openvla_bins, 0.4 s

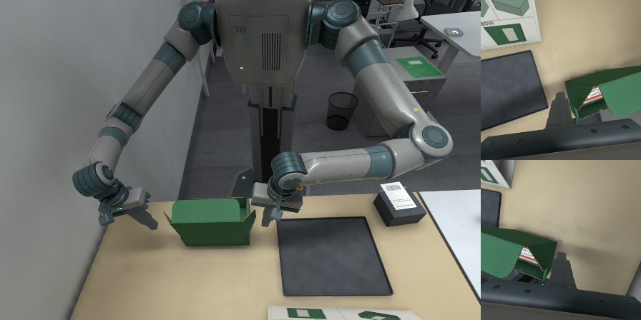R -283 211 779, 31 63 71, -95 26 18, 0. L 78 193 750, -13 65 75, -99 -17 -2, 0. Base. Camera 883, -9 -66 -74

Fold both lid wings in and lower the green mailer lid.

128 127 128 128 128 128 0 128 128 128 128 130 128 0 128 128 128
